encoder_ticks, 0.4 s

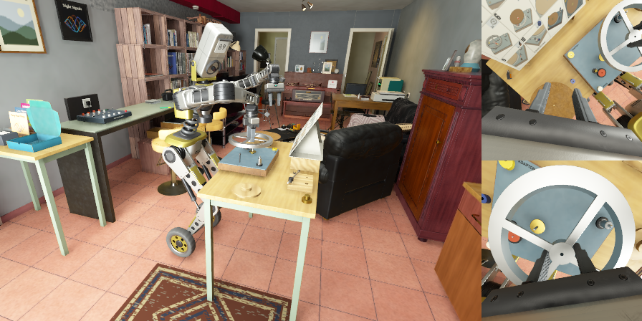R joints 105 21 -104 114 -81 77 47, 345 -33 163, 0 -1 -100, 68 -73 0, 45. L joints 116 72 -90 117 -71 93 -2, 382 267 308, 17 -19 -97, -77 -64 0, 43. Torso joints 293. Base. Camera 837 -1321 581, -36 85 -37, 92 40 2
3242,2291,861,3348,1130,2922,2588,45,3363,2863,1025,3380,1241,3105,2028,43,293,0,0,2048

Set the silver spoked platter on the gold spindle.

3214,2178,870,3304,1111,2911,2586,32,3363,2863,1025,3381,1241,3104,2029,43,293,0,0,2048
